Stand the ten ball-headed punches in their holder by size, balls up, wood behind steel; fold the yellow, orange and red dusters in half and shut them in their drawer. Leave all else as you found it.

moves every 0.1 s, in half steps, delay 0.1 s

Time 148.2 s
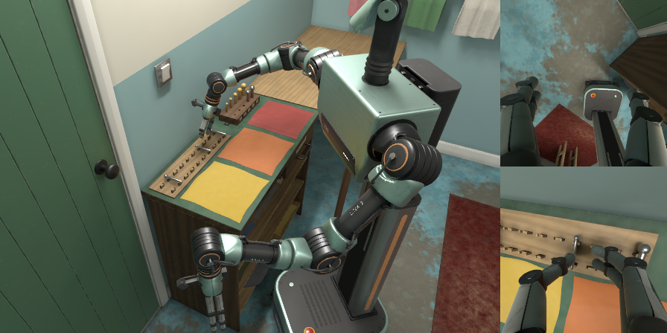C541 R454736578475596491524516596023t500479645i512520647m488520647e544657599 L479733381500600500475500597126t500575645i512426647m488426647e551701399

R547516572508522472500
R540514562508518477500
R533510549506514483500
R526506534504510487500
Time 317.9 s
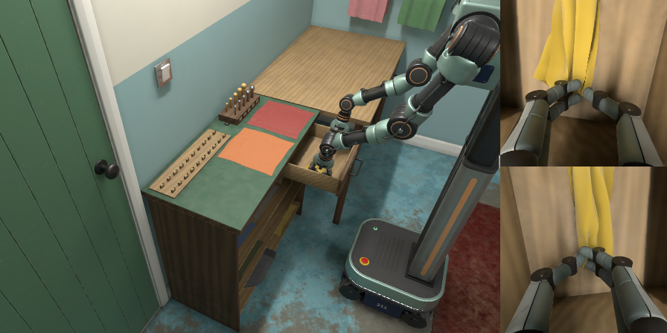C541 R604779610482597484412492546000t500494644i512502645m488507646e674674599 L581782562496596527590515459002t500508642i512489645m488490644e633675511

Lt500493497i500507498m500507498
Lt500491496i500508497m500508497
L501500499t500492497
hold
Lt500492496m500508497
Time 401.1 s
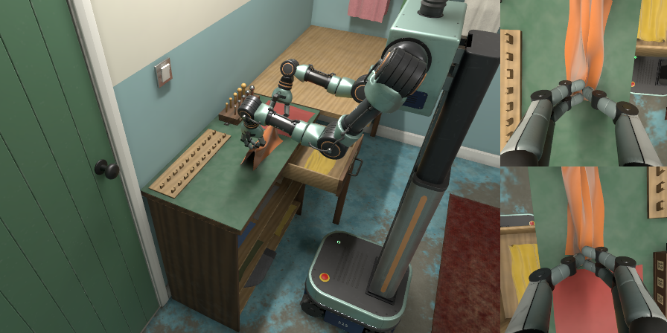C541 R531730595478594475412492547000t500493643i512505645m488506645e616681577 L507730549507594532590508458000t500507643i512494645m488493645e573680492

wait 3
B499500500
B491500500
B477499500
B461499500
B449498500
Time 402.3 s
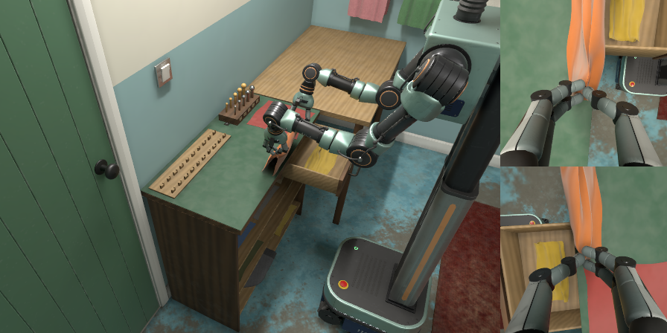C541 R555730583478594475412491547000t500493643i512505645m488506645e640681565 L531730538506594533590508458000t500507643i512494645m488493645e597681481

B477499500
hold
hold
hold
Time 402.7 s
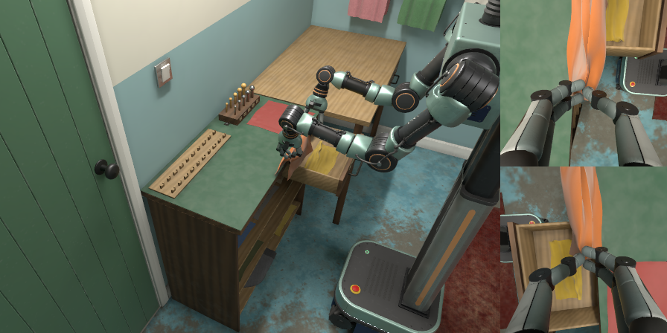C541 R565730579477594475412491547000t500493643i512505645m488506645e650681561 L541730533506594533590509458000t500507643i512494645m488493645e606680476

hold
hold
hold
hold
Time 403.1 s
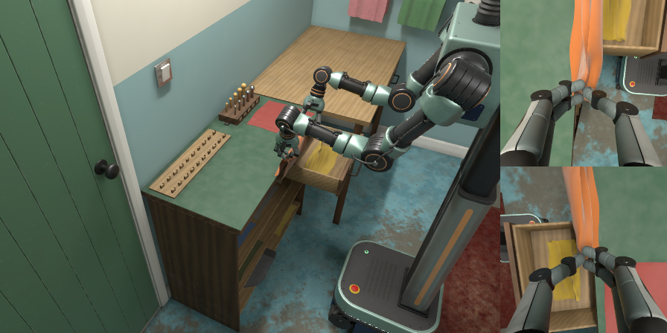C541 R563731580478594475412492547000t500493643i512505645m488506645e649681561 L540731534507594532590508458000t500507643i512494645m488493645e606680477

hold
hold
hold
hold
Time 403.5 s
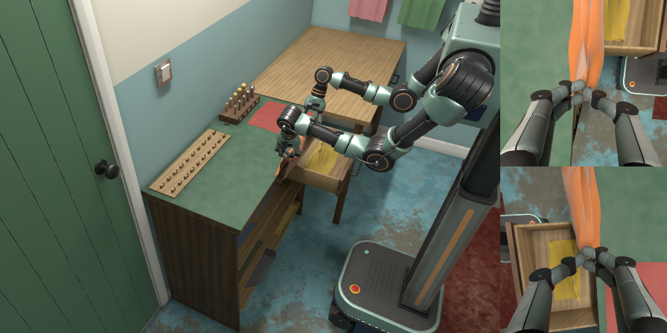C541 R564731579478594475412492547000t500493643i512505645m488506645e649681561 L540730534507594532590508458000t500507643i512494645m488493645e606680477

R504492499 L504492499
R503480497e499480501 L504480499e497480500
R501464499e497462503 L501464499e497462500
R501456499e497452503 L500456500e496452501
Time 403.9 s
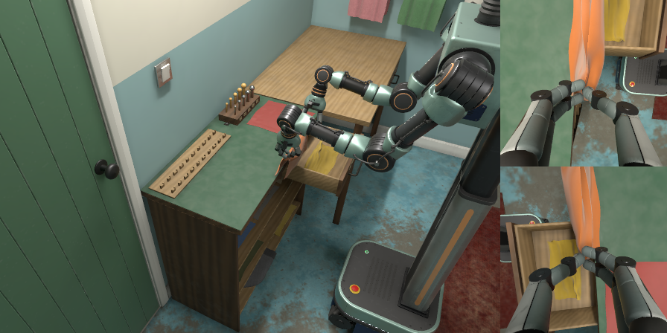C541 R564730580478594475412492547000t500493643i512505645m488506645e650680561 L540730534507594532590508458000t500507643i512494645m488493645e606679477

R503460500e497458503 L501460499e496458501
R503472500e497472503 L503472500e497472500
R501488499
R501498499
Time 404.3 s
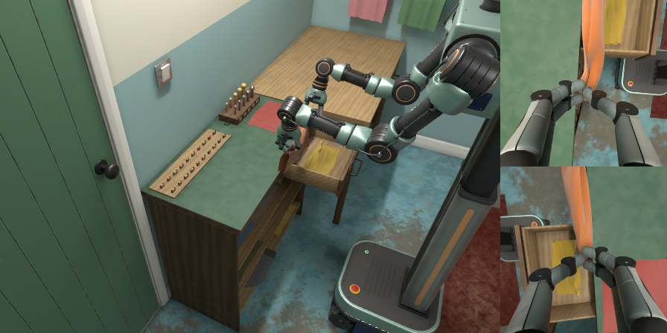C541 R564721579478594475412492547000t500493643i512505645m488506645e650672561 L540721534507594532590508458000t500507643i512494645m488493645e606671477

hold
hold
hold
hold
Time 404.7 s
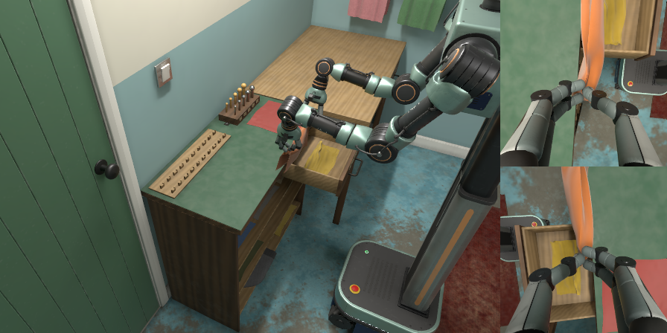C541 R564722579478594475412492547000t500493643i512505645m488506645e650672561 L540722534507594532590508458000t500507643i512494645m488493645e606671477

hold
hold
hold
L501498499
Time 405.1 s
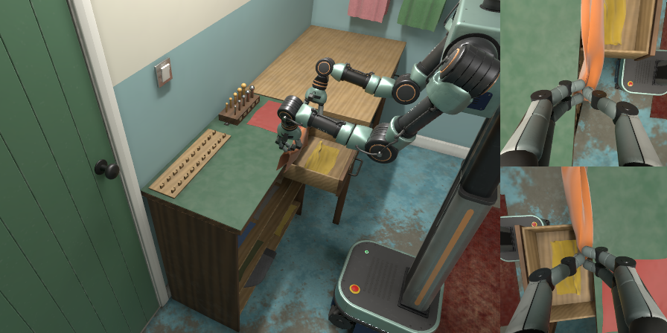C541 R564721579478594475412492547000t500493643i512505645m488506645e650672561 L540721534507594532590508458000t500507643i512494645m488493645e606671477

hold
hold
hold
hold
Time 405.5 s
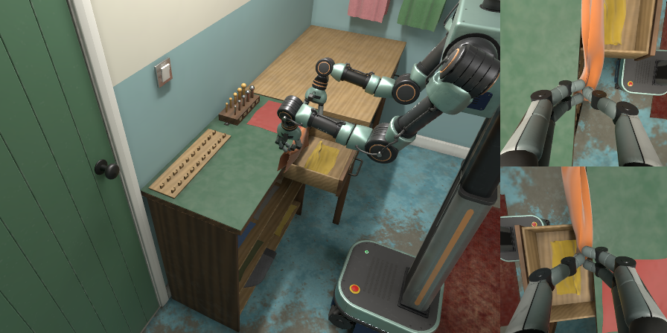C541 R564721579478594475412492547000t500493643i512505645m488506645e650672561 L540721534507594532590508458000t500507643i512494645m488493645e606671477

hold
hold
hold
hold
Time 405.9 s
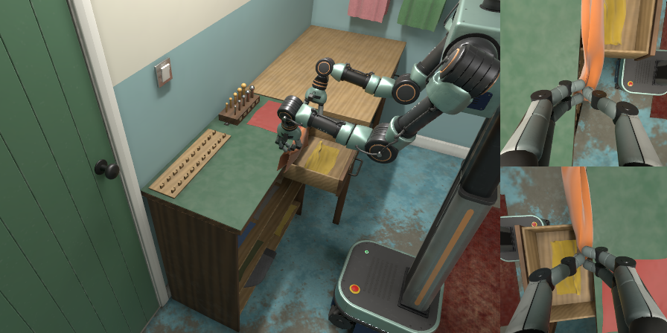C541 R564721579478594475412492547000t500493643i512505645m488506645e650672561 L540721534507594532590508458000t500507643i512494645m488493645e606671477

B500499500
B500492500
B500479500
B499464500
